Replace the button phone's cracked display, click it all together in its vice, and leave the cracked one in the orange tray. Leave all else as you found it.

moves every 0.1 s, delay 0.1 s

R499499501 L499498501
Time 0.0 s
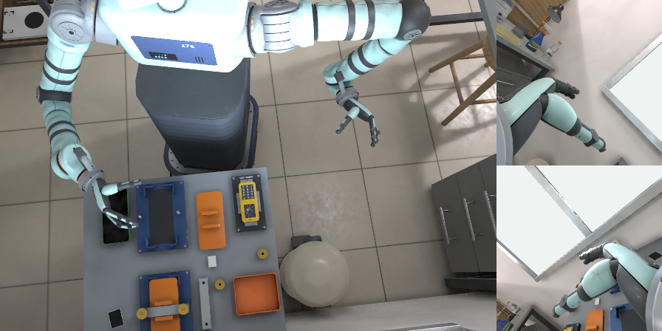C575 R437735293600499495495497400081t513490603i518589604m503590605e363768378 L578760344467490406406503533081t513510603i518411604m503411605e597702395

B501501505
B502503519
B503506537
R501498501 B504509551
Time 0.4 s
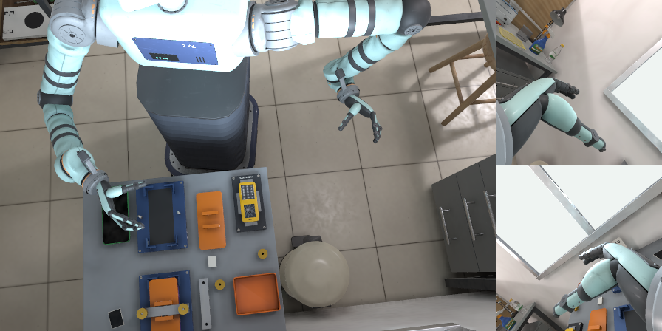C575 R442735292600499499499497400081t513490603i518589604m503590605e365768375 L581760348471490405404503529081t513510603i518411604m503411605e597702398

B505511559
B506511561
B505509556
B504507545
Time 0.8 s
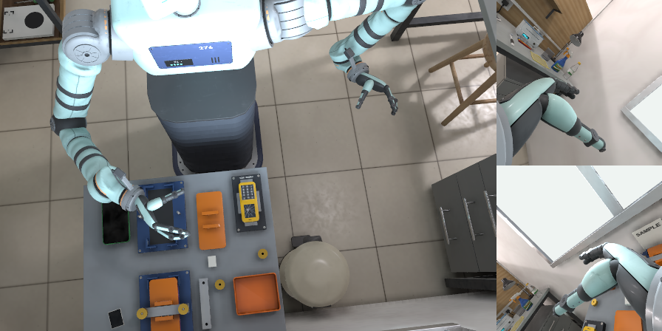C575 R468735287599499517517497401081t513490603i518589604m503590605e376768356 L595760367488490401401503512081t513510603i518411604m503411605e601702419

B503505530
hold
hold
hold
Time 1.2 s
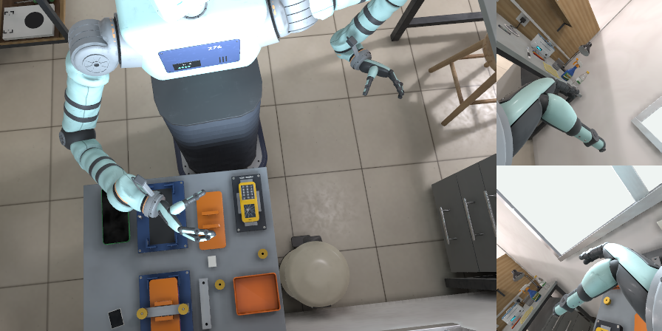C575 R479735287597499524524497403081t513490603i518589604m503590605e383768347 L599760376495490401400503504081t513510603i518411604m503411605e602702431

hold
L500499501
hold
hold
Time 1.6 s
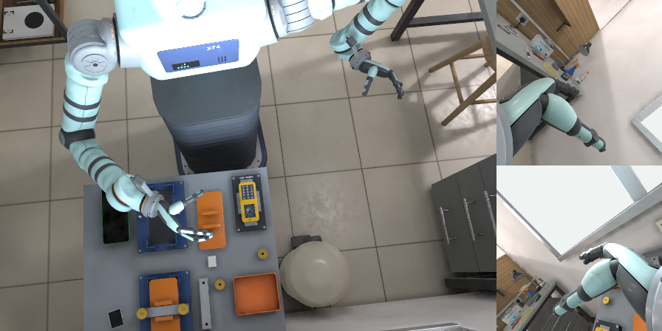C575 R478735287597499524524497403081t513490603i518589604m503590605e383768347 L599760376495490401400503504081t513510603i518411604m503411605e602702430

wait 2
Lm500501500
Li498500500m500516499
Li496500500m500537488
Li496500500m501547468
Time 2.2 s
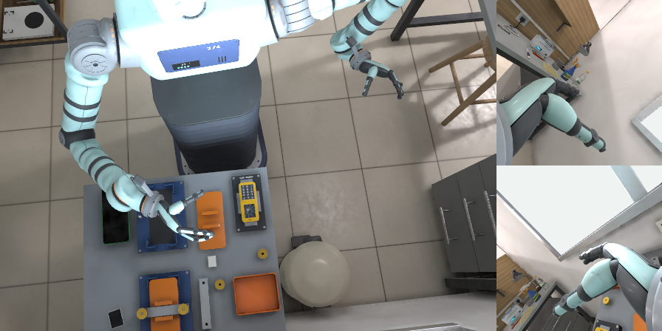C575 R478735287597499524524497403081t513490603i518589604m503590605e383768347 L599760376495490401400503504081t513510603i517411604m503415605e602702430

Li497500500m502536463
Lm501516473
Lm501504488
Lm500502494
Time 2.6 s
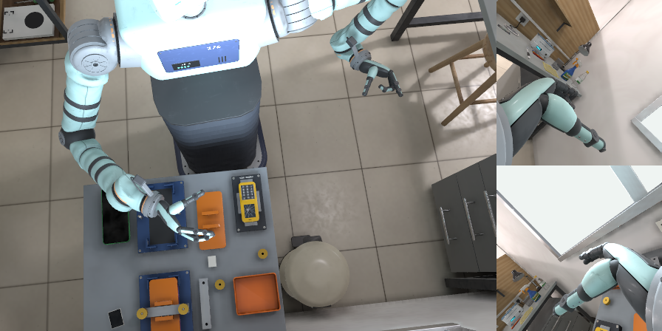C575 R478735287597499524524497403081t513490603i518589604m503590605e383768347 L599760376495490401400503504061t513510603i513411604m505463569e602702430

Lm500500496
Rm500499500 Lm500500497
Ri498500500m500484499
Ri496500500m500463488
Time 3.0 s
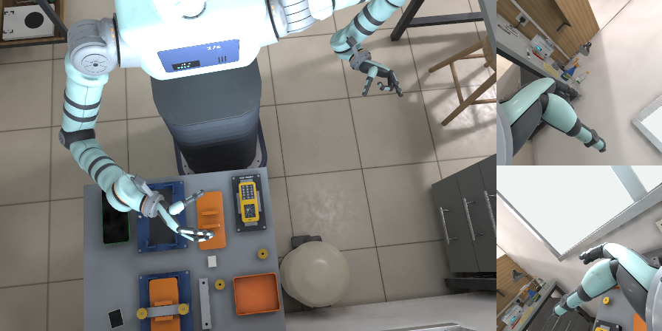C575 R478735287597499524524497403081t513490603i518589604m503589605e383768347 L599760376495490401400503504061t513511603i513411604m505463563e602702430

Ri496500500m501453468
Ri497500500m502464463
Rm501484473
hold
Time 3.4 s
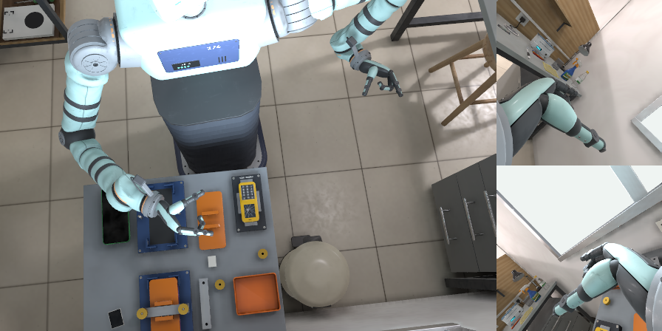C575 R478735287597499524524497403062t513490603i513589604m505539573e383768347 L599760376495490401400503504061t513511603i513411604m505463563e602702430

Rm500498494
Rm500499496
R499498501
R500495502502499497500
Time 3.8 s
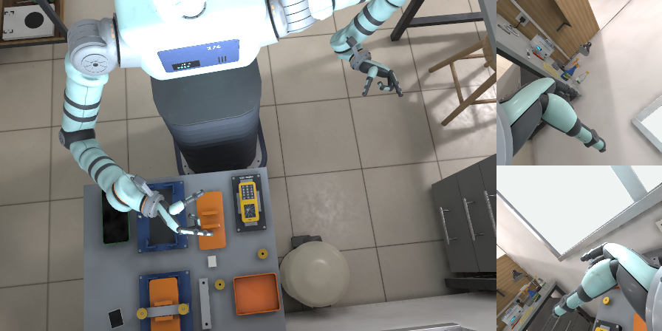C575 R478735287597499524524497403061t513489603i513589604m505536564e383768347 L599760376495490401400503504061t513511603i513411604m505463563e602702430

R502490504506497493500e499498496
R504484506511495490500e497495493
R505479508515493486500e497494491
R504475509520491482500e497492490
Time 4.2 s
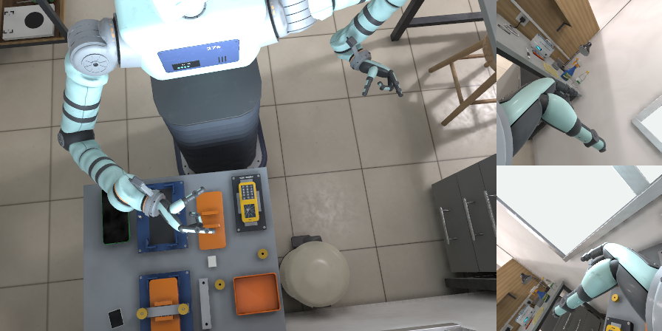C575 R479730288596488527528504404061t513489603i513589604m505536563e383767345 L599760376495490401400503504061t513511603i513411604m505463563e602702430

R503473507525489480500e497491489
R502471504530488479500e497490487
R501472500536487478500e496488486
R500475495541487477500e496487485
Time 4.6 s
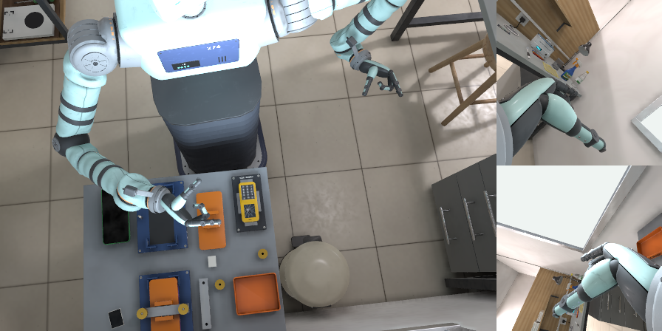C575 R481718291582450529547527416061t513489603i513589604m505536563e381763340 L599760376495490401400503504061t513511603i513411604m505463563e602702430

R500480489546487478500e496486484
R500488484550487479500e496484484
R500498479554488480500
R501509476557489483500
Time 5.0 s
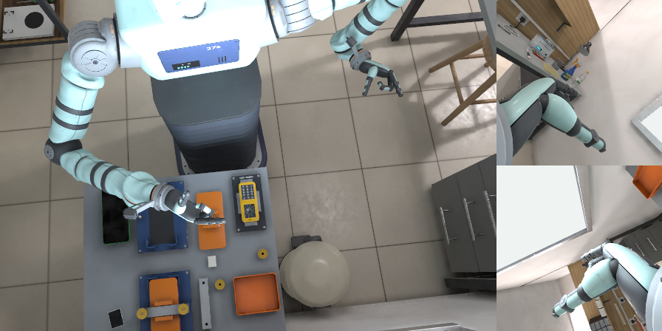C575 R481709285555417494574552458061t513489603i513589604m505536563e380756333 L599760375495490401400503504061t513511603i513411604m505463563e602702430

R503520476560491485500e494479484
R503531478561495488500e495479485
R502541482561498491500
R500547489560501494500
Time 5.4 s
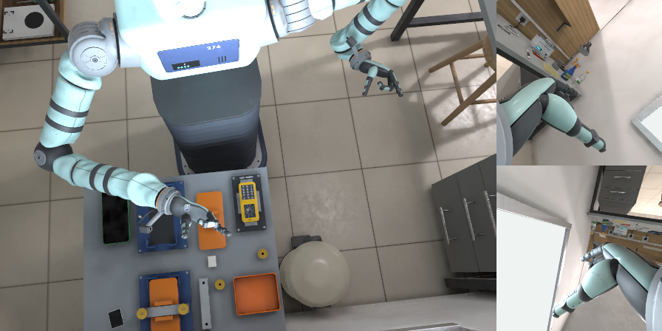C575 R482718272540440431589543514061t513489603i513589604m505536563e377748327 L599760376495490401400503504061t513511603i513411604m505463563e602702431

R496550497557504496500
R493550505554507499500e494478489
R490548511551508501500e495476489
R486543515547510503500e495479491
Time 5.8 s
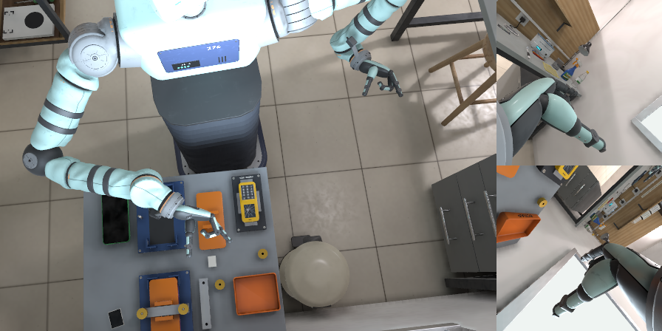C575 R480743269533512406593513534061t513489603i513589604m505536563e375739322 L599760376495490401400503504061t513511603i513411604m505463563e602702431

R484537519541511504500e496481493
R485531521535510505500
R485524519530509505500
R487518517524508505500
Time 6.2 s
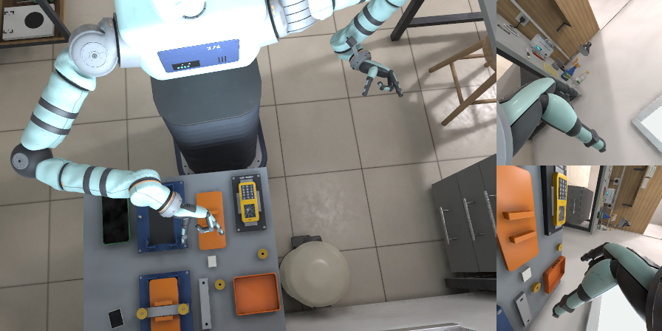C575 R474763277517567428598499522061t513489603i513589604m505536563e373732319 L599760376495490401400503505061t513511603i513411604m505463563e602702431

R489512514518507504500
R492507510512505503500
R496502505506502502500
R499500502
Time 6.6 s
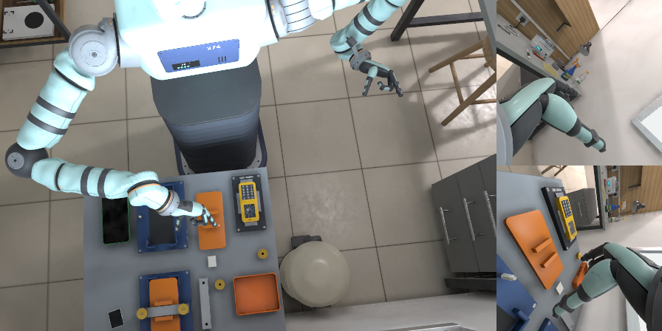C575 R469770284506586449599500511061t513489603i513589604m505536563e372729319 L599760376495490401400503504061t513511603i513411604m505463563e602702431

R499499501
hold
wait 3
R499497501
hold
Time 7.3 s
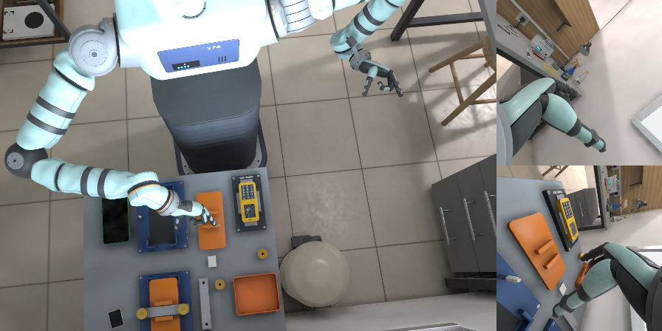C575 R468770284505587450599500511061t513489603i513589604m505536563e372728318 L599760376495490401400503504061t513511603i513411604m505463563e602702431

hold
hold
Rt500504501i500496501 L493501491501504497500t500496501i500504501
Rt500508501i500491500 L486505480503509494500t500490501i500509501
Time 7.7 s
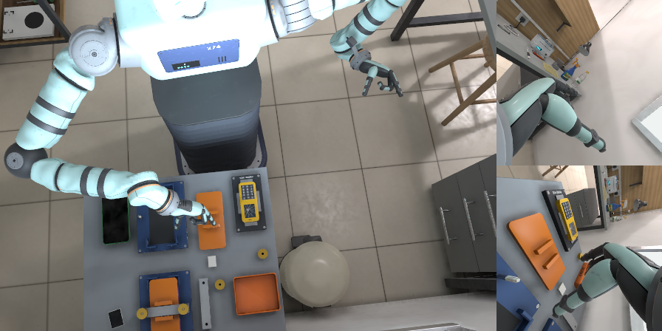C575 R468770284505587450599500511060t513489603i513589604m505536563e372728318 L598760375494490401400504505061t513511603i513411604m505463563e602702431

R499499501t500511496i500488494 L480507472504513491500t500489501i500512501
Rt500513490i500486487 L475507467505515488500t500491501i500508501
Rt500512487i500490488 L470507462506518486500t500484501i500516501m500500498
Rt500510494i500497500m500500499 L465507459506520484500t500499500i500502500m500500499
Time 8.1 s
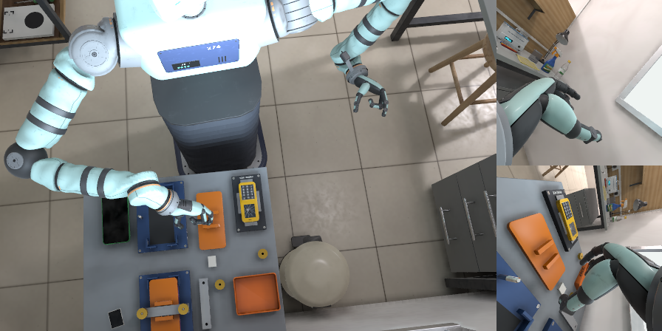C575 R468770284505587450599500511037t513504599i513571596m505536563e372728318 L588764361474499404405518526043t513499605i513424606m505463563e602707429

Rt501517497i502485496m501500498 L462506460505520482500t500499499i500501499
Rt500501497i500499497m501500500 L460505461504521481500t500491499i500509499
Rt500506499i501492497m500500499 L458503463504521480500t502467494i503532493m500500498
Rt500494497i499507499m500500501 L457502465504521479500t500498500i500501500m500500501
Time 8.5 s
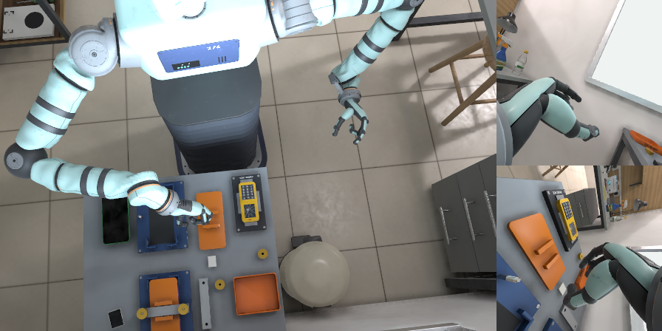C575 R468770284505587450599500511022t514515593i514563592m506536562e372728318 L570768344448515416425539553029t513490605i513434605m505463562e603713425

Rt499496498 L457501467503521479500t500511500i499487500
L457500469501521478500i498479502
L458500472500520477500
Rt500499500 L459500475500520477500
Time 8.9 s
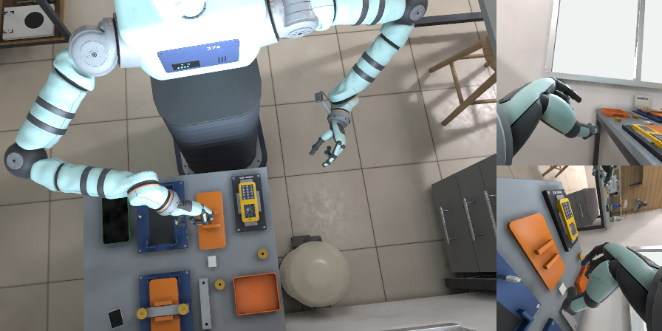C575 R468770284505587450599500511029t513511591i513568592m505536563e372728318 L551770329434537435460557572034t513492605i513428605m505463562e604719417

L461499477499519477500
L462499478498519477500
L464499480498519477500
L466500482497518477500
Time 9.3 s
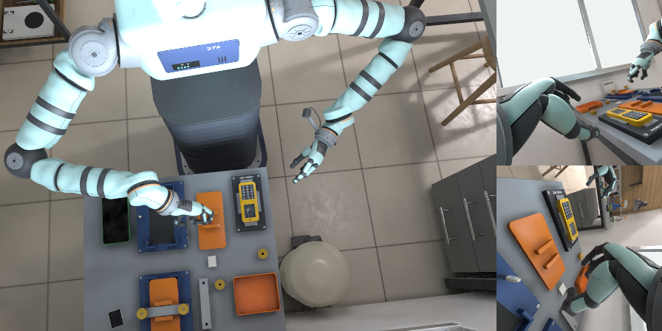C575 R468770284505587450599500511029t513510591i513568592m505536563e372728318 L534771319434559453503565576037t513495604i513427605m505463563e605724407

L468500483495518477500
L469501484495518476500
L471502485495517476500e484538482
L475502485494516477500e485529476
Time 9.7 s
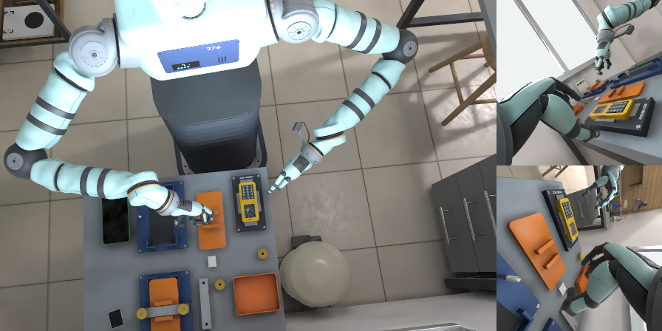C575 R468770284505587450599500511029t513510591i513568592m505536563e372728318 L521773312447577464545561565037t513495604i513427605m505463563e602733396

L478502485493515476500
L480502485493515476500
L482503485492515476500
L484504485492515476500
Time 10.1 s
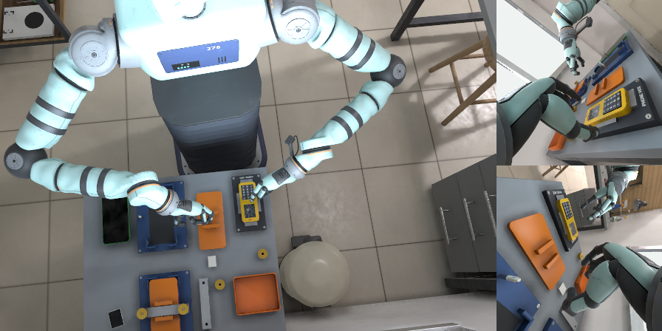C575 R468770284505587450599500511029t513510591i513568592m505536563e372728318 L512775305469588465578545544037t513495604i513427605m505463563e596741383

L486503485492514476500
L487503486492513477500
L490503487492512480500
L492502489493510483500
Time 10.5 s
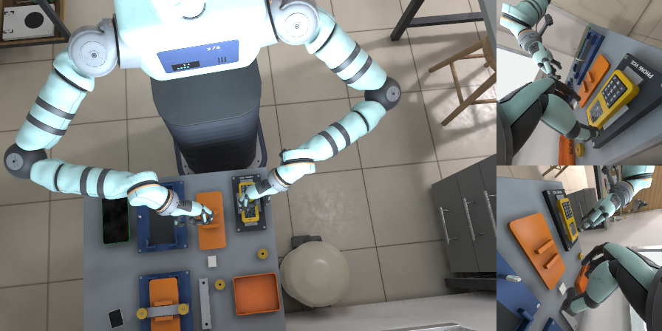C575 R468770284505587450599500511029t513510591i513568592m505536563e372728318 L507778298493590457596518521037t513495604i513427605m505463563e591739366

L494500492495507486500
L496500494496505490500
L498499497498503495500
L500499500499501498500
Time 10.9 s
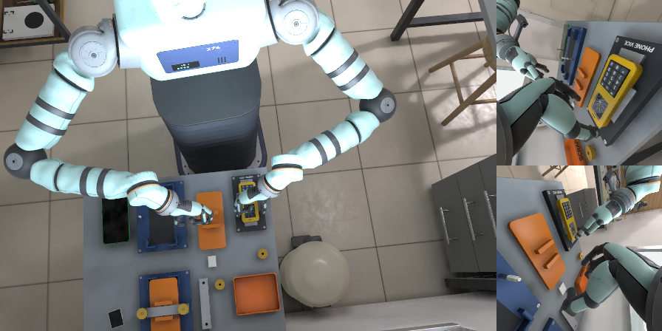C575 R468770284505587450599500511029t513510591i513568592m505536563e372728318 L505779293505587450599501510037t513495604i513427605m505463563e586737357

L500499501
hold
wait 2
L500498502
L500497502
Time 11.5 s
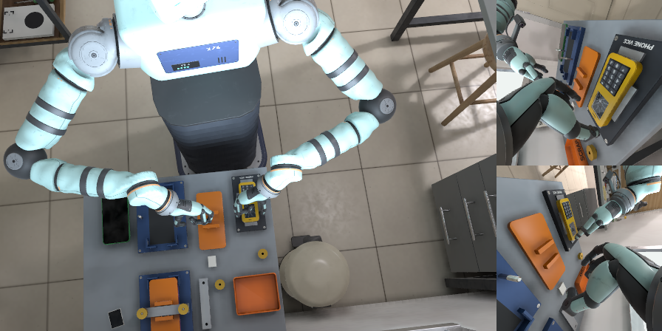C575 R468770284505587450599500511029t513510591i513568592m505536563e372728318 L505779293505586450599500510037t513495604i513427605m505463563e586737357

hold
hold
hold
L499507500500499501500
L499515500501499501500
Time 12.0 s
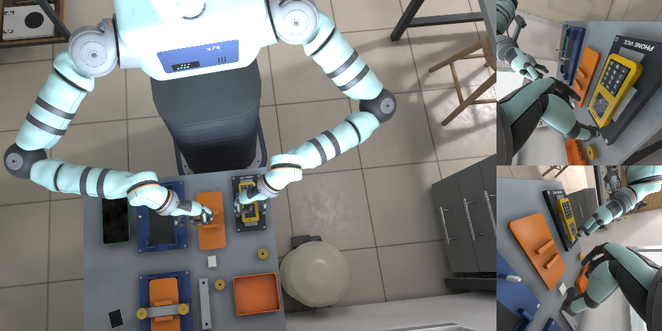C575 R468770284505587450599500511029t513510591i513568592m505536563e372728318 L505778294505586450599500510037t513495604i513427605m505463563e586737357

L500514500
L500509501
L500506502
L500503501
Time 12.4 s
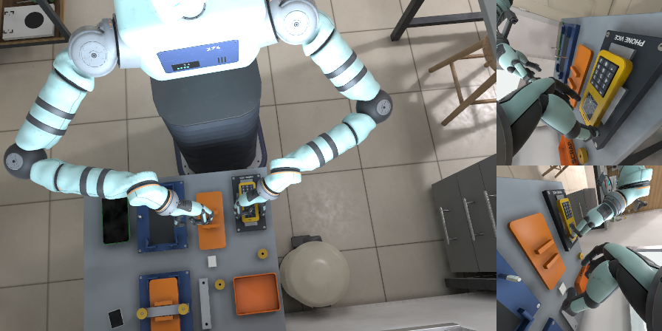C575 R468770284505587450599500511029t513510591i513568592m505536563e372728318 L505784293505587451599501511037t513495604i513427605m505463563e585740358

L500501501
L500500501
hold
hold
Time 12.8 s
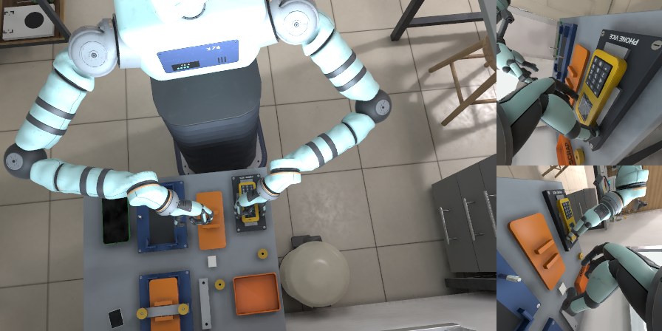C575 R468770284505587450599500511029t513510591i513568592m505536563e372728318 L505786293505587451599501511037t513495604i513427605m505463563e584741358

Lt500493500i500506500
Lt500488500i500511500
Lt500492500i500509500
Lt501480497i501519497m500500499
Lt504461487i505537487m500500497
Lt506448475i508548475
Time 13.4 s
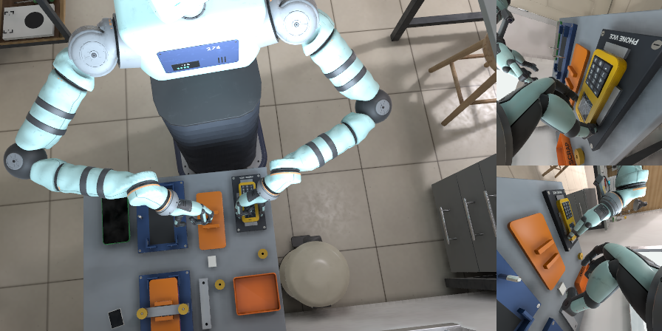C575 R468770284505587450599500511029t513510591i513568592m505536563e372728318 L505786293505587451599500511028t512489604i512433605m505463562e584741358

Lm500500497
L499497501t507448472i510549472m500500497
L499496501t507449473i509550472
L498494501m500500497
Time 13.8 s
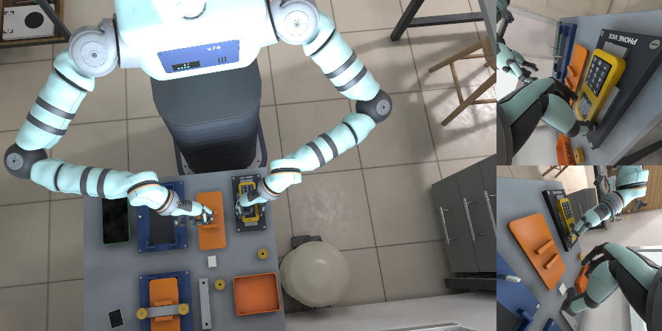C575 R468770284505587450599500511029t513510591i513568592m505536563e372728318 L505786293505587451599500511026t513485604i512431604m505463558e585740358

L497493501t506453476i508550476
L497493501t504458481i506546481m500500498
L498493501t503463485i505542485m500500498
L500493501t502470490i504537490m500500498
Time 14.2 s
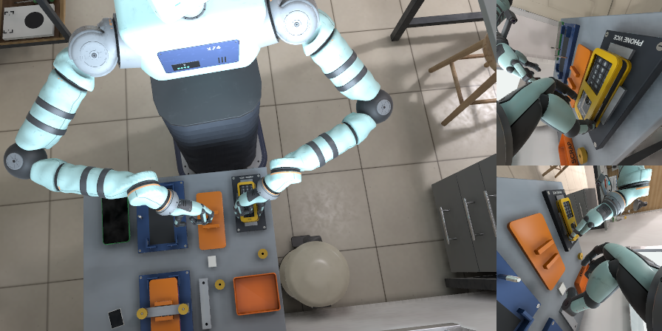C575 R468770284505587450599500511029t513510591i513568592m505536563e372728318 L504784293505587451599501511025t513484604i513430604m505463555e585740358

L501492501t502477494i502530494m500500498
L500489501t502485497i500522497m500500498
L500486501m500499498
L500485501t503476494i502526494
